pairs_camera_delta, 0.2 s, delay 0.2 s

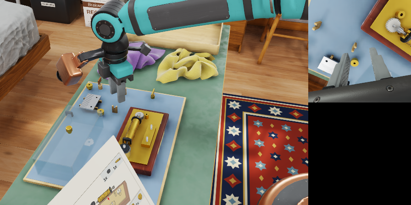R -105 -25 908, -2 76 65, 54 55 -63, 36. Camera 662, 2 -76 -65

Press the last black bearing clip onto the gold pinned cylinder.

position x=-58 y=-3 z=+9 rotation rx=+0.6 ry=-14.1 rz=-11.9 grip=+3
